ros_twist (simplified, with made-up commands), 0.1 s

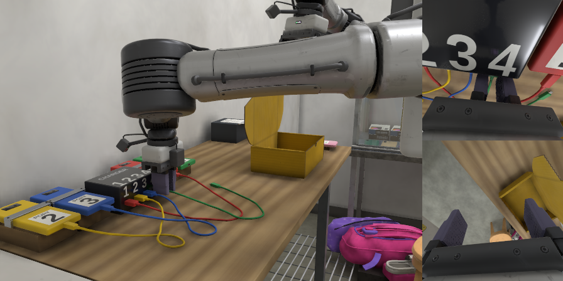R 329 -157 314, 11 20 -97, 88 -48 0, 94. L 568 91 32, 0 0 -100, -2 -100 0, 16. Base. Camera 83 812 330, 44 -87 -21, -89 -45 -1

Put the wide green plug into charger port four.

right_twist: {linear: {x: 0.000, y: 0.000, z: 0.000}, angular: {x: 0.00, y: 0.00, z: 0.00}}
right_gripper: {position: 0.094}
left_twist: {linear: {x: 0.035, y: 0.002, z: 0.003}, angular: {x: 0.00, y: 0.00, z: 0.00}}
left_gripper: {position: 0.000}
cmd_vel: {linear: {x: 0.000, y: 0.000}, angular: {z: 0.00}}
